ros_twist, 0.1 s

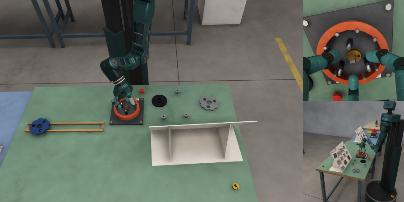R 230 -310 867, 0 0 -100, -100 -9 0, 48, tips 0 -33 152, 28 16 152, -27 16 152. Base. Camera 924 -741 1859, -48 42 -77, 69 72 -4

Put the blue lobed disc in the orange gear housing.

twist: {linear: {x: 0.009, y: -0.039, z: 0.122}, angular: {x: -0.18, y: -0.05, z: 0.00}}
gripper: {position: 0.079}
thumb: {thumb_x: 0.000, thumb_y: -0.055, thumb_z: 0.000}
index: {index_x: 0.046, index_y: 0.026, index_z: 0.000}
middle: {middle_x: -0.047, middle_y: 0.031, middle_z: 0.000}
cmd_vel: {linear: {x: 0.000, y: 0.000}, angular: {z: 0.00}}
